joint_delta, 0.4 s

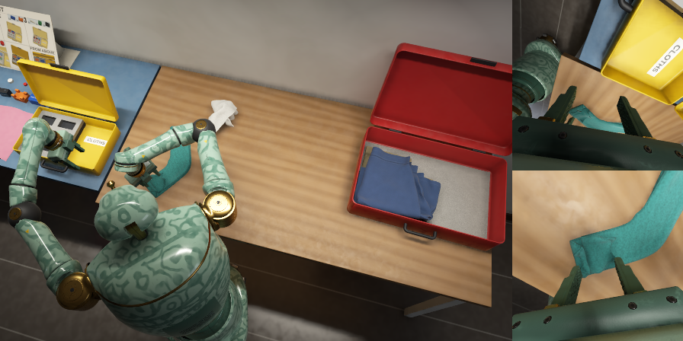R joints 104 24 -90 112 -139 127 33, 458 -95 72, 4 -20 -98, 18 -96 21, 53. L joints 110 15 -79 53 145 -125 -41, 635 102 170, -15 -22 -96, 82 -57 0, 66. Torso joints 191. Base. Camera -325 -123 1457, 38 -22 -90, -54 -84 -2

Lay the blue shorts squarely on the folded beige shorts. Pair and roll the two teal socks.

R455469479479469468533500 B500500500
